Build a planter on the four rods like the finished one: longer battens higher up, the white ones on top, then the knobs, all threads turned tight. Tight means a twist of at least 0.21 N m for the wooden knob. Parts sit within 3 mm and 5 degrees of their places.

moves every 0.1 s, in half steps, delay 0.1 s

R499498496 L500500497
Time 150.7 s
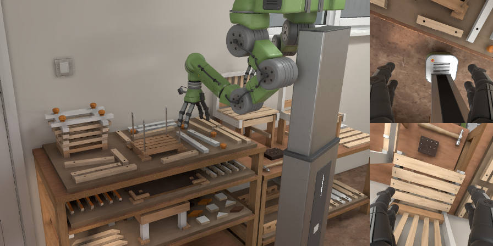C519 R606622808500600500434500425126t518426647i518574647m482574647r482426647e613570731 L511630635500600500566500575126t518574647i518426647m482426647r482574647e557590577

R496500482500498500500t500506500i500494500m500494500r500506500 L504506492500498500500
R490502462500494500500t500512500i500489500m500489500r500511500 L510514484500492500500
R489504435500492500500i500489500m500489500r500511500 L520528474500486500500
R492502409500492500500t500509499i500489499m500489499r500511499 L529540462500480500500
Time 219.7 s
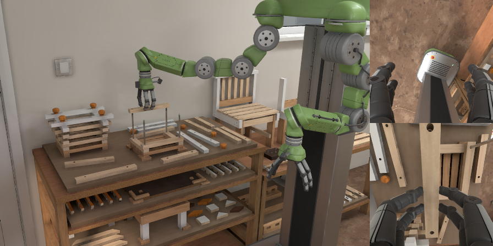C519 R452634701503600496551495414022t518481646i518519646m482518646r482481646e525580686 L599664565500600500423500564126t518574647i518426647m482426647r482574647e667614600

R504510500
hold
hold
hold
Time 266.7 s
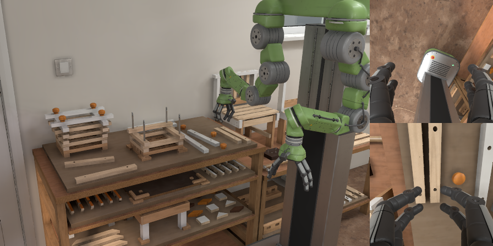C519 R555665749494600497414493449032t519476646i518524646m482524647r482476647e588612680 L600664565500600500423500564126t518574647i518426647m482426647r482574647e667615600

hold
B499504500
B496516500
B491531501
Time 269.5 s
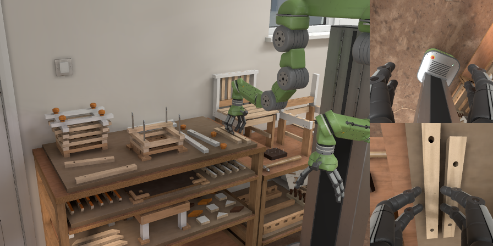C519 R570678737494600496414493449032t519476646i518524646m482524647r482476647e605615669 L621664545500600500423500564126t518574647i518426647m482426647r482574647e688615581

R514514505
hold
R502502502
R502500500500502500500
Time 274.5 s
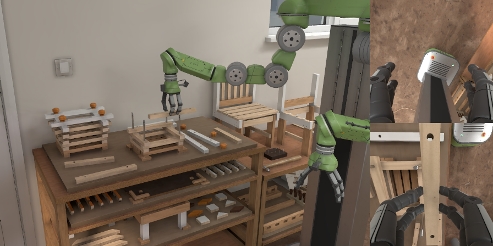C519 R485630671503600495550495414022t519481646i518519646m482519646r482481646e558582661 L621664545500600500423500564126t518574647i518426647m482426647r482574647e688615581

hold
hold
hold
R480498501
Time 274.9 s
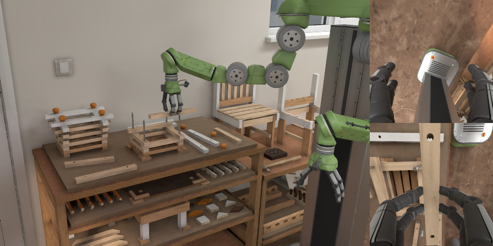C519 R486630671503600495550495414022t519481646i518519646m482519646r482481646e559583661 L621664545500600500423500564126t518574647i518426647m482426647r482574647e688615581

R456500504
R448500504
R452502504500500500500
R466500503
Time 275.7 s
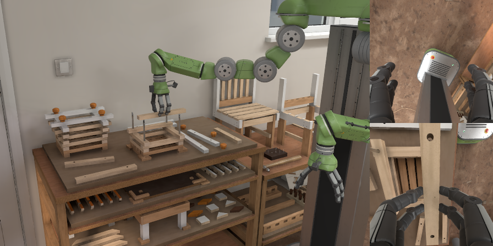C519 R472632672504600495550494414022t519481646i518519646m482519646r482481646e546577663 L621664545500600500423500564126t518574647i518426647m482426647r482574647e688615581

R502512500
R502512500
R504512500
hold
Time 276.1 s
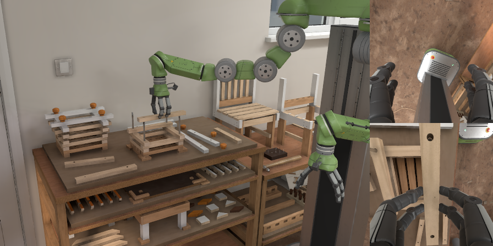C519 R472635672503600495550494414022t519481646i518519646m482519646r482481646e546579663 L621664545500600500423500564126t518574647i518426647m482426647r482574647e688615581

R504500498t500519492m500473488
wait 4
R504496500
hold
R504496500
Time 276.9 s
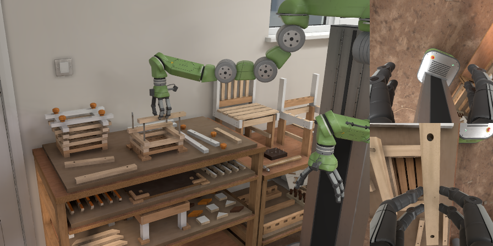C519 R472636672503600495550494414022t519481646i518519646m482519646r482481646e547580663 L621664545500600500423500564126t518574647i518426647m482426647r482574647e688615581

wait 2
R504510500
R504526500
R504536500
R504540500
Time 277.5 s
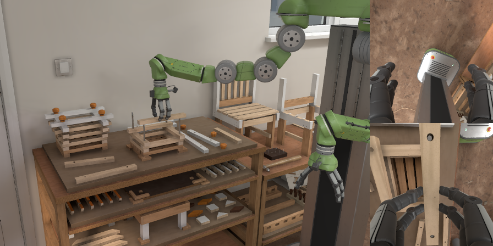C519 R472639672503600495550494414022t518481646i518519646m482519646r482481646e547581663 L621664545500600500423500564126t518574647i518426647m482426647r482574647e688615581

R504542500
R504540500
R504538500
R504538500
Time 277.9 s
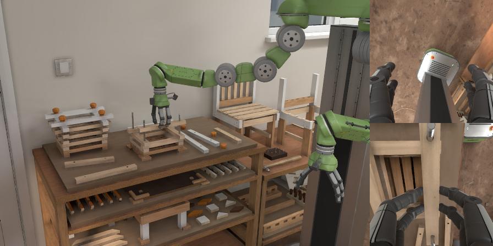C519 R472647672503600495550494414022t518481646i518519646m482519646r482481646e547584663 L621664545500600500423500564126t518574647i518426647m482426647r482574647e688615581

R504538500
R504536500
R504528500
R504518500
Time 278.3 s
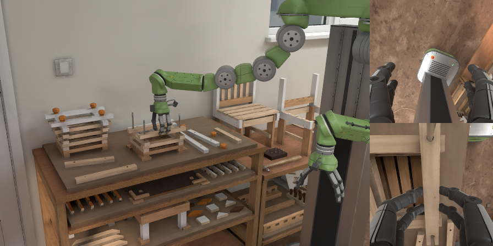C519 R473656672503600495550494414022t518481646i518519646m482519646r482481646e547587663 L621664545500600500423500564126t518574647i518426647m482426647r482574647e688615581

R504508500
R504502500
hold
hold
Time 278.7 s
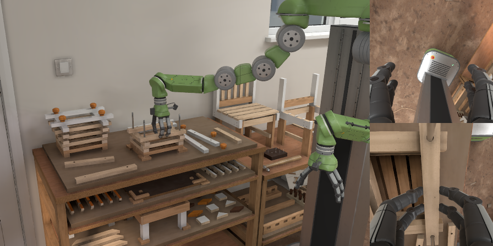C519 R473659672503600495550494414022t518481646i518519646m482519646r482481646e547588663 L621664545500600500423500564126t518574647i518426647m482426647r482574647e688615581

Rt500515494i500479492m500479492r500521492
Rt500505498i500493498m500493498r500508498
Rt500499500i500501500m500501500r500499500
Rt500499500i500501500m500501500r500499500
Rt500498500i500501500m500501500r500498500
Rt500498500i500502500m500502500r500498500
Rt500496500i500503500m500503500r500497500
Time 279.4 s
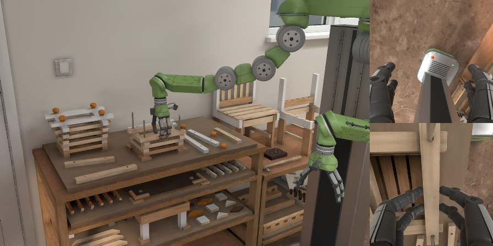C519 R473659672503600495550494414026t518479646i518521646m482521646r482479646e547588663 L621664545500600500423500564126t518574647i518426647m482426647r482574647e688615581

Rt500497500
Ri500503500m500503500r500497500
Rt500499500
R502494498t500499500i500502500m500502500r500498500
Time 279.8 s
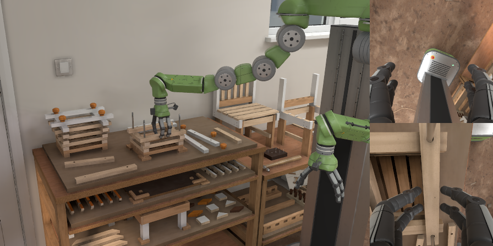C519 R473659672503600495550494414033t518475646i518525646m482524646r482475646e547588663 L621664545500600500423500564126t518574647i518426647m482426647r482574647e688615581

R504472500
R508448504500502500500m500501500
R522426511500510500500
R539414523502518498500t500499500
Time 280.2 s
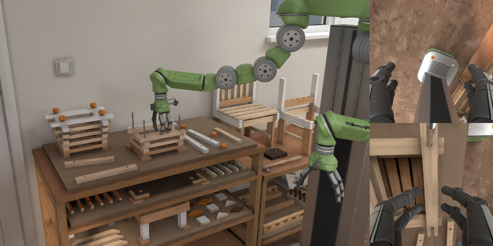C519 R473654672503600495550494413036t518474646i518526646m482526647r482474646e548587663 L621664545500600500423500564126t518574647i518426647m482426647r482574647e688615581

R555416534502526498500
R568426544502534498500
R574444547502538498500
R576458549502538498500
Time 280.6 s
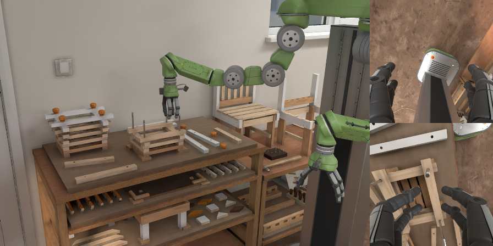C519 R485635681502600496529496404037t518474646i518526646m482526647r482474646e557587665 L621664545500600500423500564126t518574647i518426647m482426647r482574647e688615581

R578476549502538496500
R578492549502538496500
R578510549502538498500e556510508 Le500502500
R578526549502538498500
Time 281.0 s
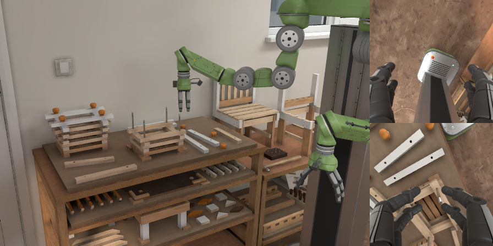C519 R499631690502600497505497400037t518473646i518526646m482526647r482474646e569589667 L621664545500600500423500564126t518574647i518426647m482426647r482574647e688615581

R578536549502538498500
R576540549502538498500
R576544549502538498500
R576544549502538498500
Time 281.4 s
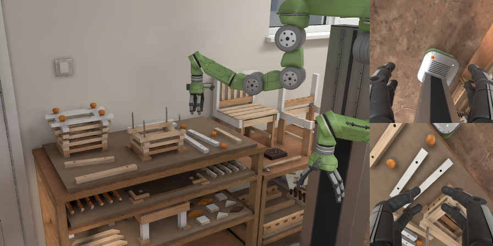C519 R515638701501600498476498403037t518473646i518526646m482526647r482474646e581595668 L621664545500600500423500564126t518574647i518426647m482426647r482574647e688616581

R576544547502536500500
R576544547502536500500
R576542547502538500500
R576542549502538498500
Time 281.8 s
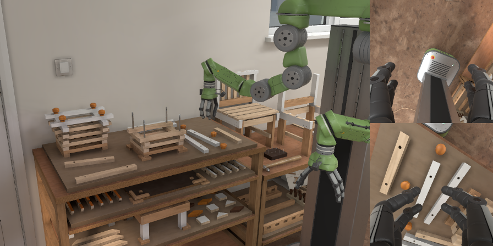C519 R534649713500600498447499415037t518473646i518526646m482526647r482474646e591603668 L621664545500600500423500564126t518574647i518426647m482426647r482574647e688616581

R576544547502538498500
R574544549504538500500
R574542547504536500500
R572540545502536500500
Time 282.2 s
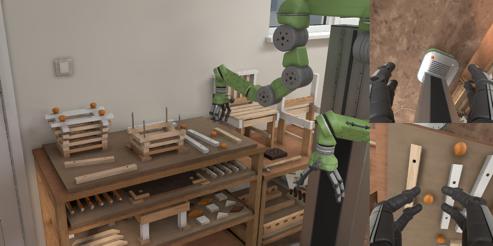C519 R548658723500600499428500431037t518473646i518526646m482526647r482474646e598609667 L621664545500600500423500564126t518574647i518426647m482426647r482574647e688616581

R559532536502530500500
R543524526502520500500
R522512513502510500500
hold
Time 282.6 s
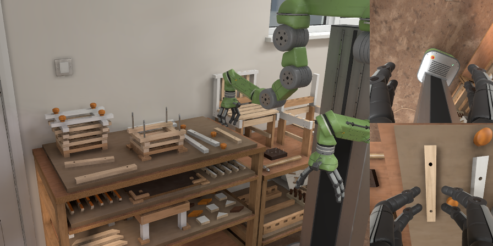C519 R560665731500600500414500448037t518473646i518526646m482526647r482474646e602612667 L621664545500600500423500564126t518574647i518426647m482426647r482574647e688616581

hold
hold
hold
hold
R500500500
